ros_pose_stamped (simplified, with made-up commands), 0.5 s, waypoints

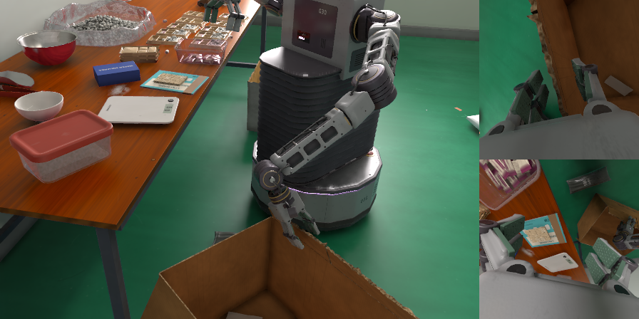R 505 -60 917, 30 0 -95, 0 100 0, 112. L 602 474 427, -29 44 -85, 94 -3 -34, 55. Camera 1419 1136 1359, -54 -64 -54, -77 64 1
right_pose: {position: {x: 0.5050, y: -0.0598, z: 0.9171}, orientation: {x: -0.001, y: 0.988, z: 0.000, w: 0.152}}
right_gripper: {position: 0.1119}
left_pose: {position: {x: 0.6018, y: 0.4736, z: 0.4267}, orientation: {x: -0.716, y: -0.643, z: -0.040, w: 0.270}}
left_gripper: {position: 0.0547}

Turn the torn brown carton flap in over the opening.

right_pose: {position: {x: 0.5049, y: -0.0594, z: 0.9173}, orientation: {x: -0.001, y: 0.988, z: 0.001, w: 0.152}}
left_pose: {position: {x: 0.6343, y: 0.4865, z: 0.4439}, orientation: {x: -0.701, y: -0.680, z: -0.156, w: 0.149}}
left_gripper: {position: 0.0843}
